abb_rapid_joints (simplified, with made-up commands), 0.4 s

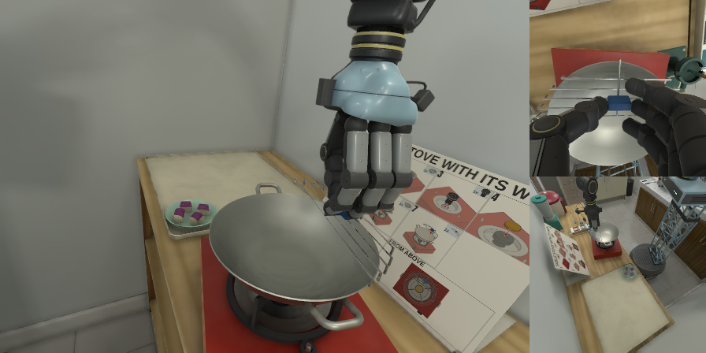R joints -4 52 20 96 -34 39 127, 731 198 246, 1 -8 -100, 13 -99 8, 27, tips 0 -24 176, 30 18 177, 0 27 178, -30 18 177. Torso joints 757. Base. Camera 558 -128 415, 15 90 -41, 99 -11 12
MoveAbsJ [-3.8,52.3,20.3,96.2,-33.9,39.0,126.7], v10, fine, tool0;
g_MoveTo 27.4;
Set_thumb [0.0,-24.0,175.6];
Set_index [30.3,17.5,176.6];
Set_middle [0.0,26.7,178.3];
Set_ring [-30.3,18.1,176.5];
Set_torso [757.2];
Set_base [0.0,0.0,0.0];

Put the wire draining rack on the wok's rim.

MoveAbsJ [-6.2,53.4,18.0,96.3,-35.0,36.7,129.5], v50, fine, tool0;
g_MoveTo 12.6;
Set_thumb [0.0,-17.6,173.8];
Set_index [30.3,17.8,176.5];
Set_middle [0.0,16.1,175.4];
Set_ring [-30.3,17.7,176.4];
Set_base [-0.1,0.0,0.0];
